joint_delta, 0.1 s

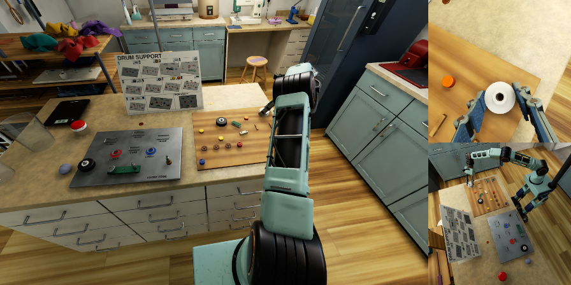R joints 20 66 -28 49 57 71 84, 700 -260 35, 34 32 -88, 70 -72 0, 50. Torso joints 337. Base. Camera -2 123 611, 66 -10 -74, -15 -99 0

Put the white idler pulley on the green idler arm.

R495480497510494509507494
